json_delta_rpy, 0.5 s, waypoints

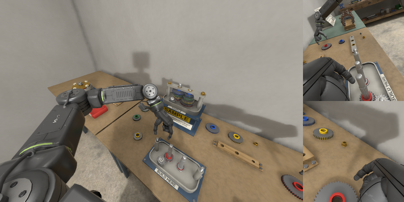R 494 -526 57, -17 41 -90, 99 10 -14, 47, tips 13 -2 105, 13 80 105, 5 36 63, -9 34 55, -18 33 50. L 396 90 176, -39 0 -92, 1 100 0, 32, tips 13 -8 105, 13 -69 105, 5 -37 62, -8 -34 55, -18 -32 50. Base. Camera 134 32 577, 72 31 -62, 39 -92 0

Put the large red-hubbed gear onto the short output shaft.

{"right": {"position": {"x": 3.1, "y": 8.2, "z": -7.3}, "rotation": {"roll": -0.1, "pitch": 0.2, "yaw": -0.3}, "thumb": {"thumb_x": -0.1, "thumb_y": 0.0, "thumb_z": 0.0}, "middle": {"middle_x": 0.0, "middle_y": 0.0, "middle_z": -0.1}, "ring": {"ring_x": -0.1, "ring_y": 0.1, "ring_z": -0.1}, "little": {"little_x": 0.3, "little_y": -0.1, "little_z": 0.1}}, "left": {"position": {"x": 0.0, "y": 0.1, "z": -0.2}, "grip": 0.39, "thumb": {"thumb_x": -0.1, "thumb_y": 0.3, "thumb_z": 0.0}, "index": {"index_x": 0.0, "index_y": -0.2, "index_z": 0.0}, "middle": {"middle_x": 0.0, "middle_y": 0.0, "middle_z": 0.1}, "ring": {"ring_x": 0.0, "ring_y": -0.2, "ring_z": 0.4}, "little": {"little_x": 0.0, "little_y": 0.2, "little_z": -0.8}}, "base": {"forward": -0.1, "left": 0.0, "turn_left": 0.0}}
